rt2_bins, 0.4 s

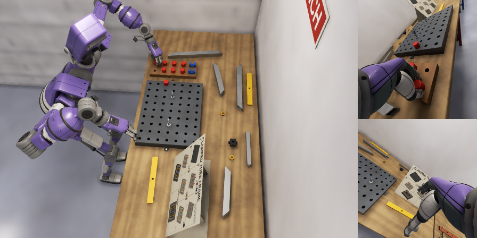R 346 -381 367, 0 0 -100, 100 0 0, 96, tips 15 -12 123, 21 106 124, 4 106 125, -13 107 122. L 361 378 46, -1 0 -100, -70 71 1, 22, tips 15 -29 124, 24 -66 125, 6 -66 125, -10 -40 64. Base. Camera 683 -1081 1529, -7 56 -82, 100 9 -2

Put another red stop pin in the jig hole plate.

0 128 128 128 128 128 128 0 128 128 128 128 128 128 128 128 128 128 128 128 130 126 153 128 128 128 238 128 126 127 127 130 128 127 130 128 128 128 125 128 128 128
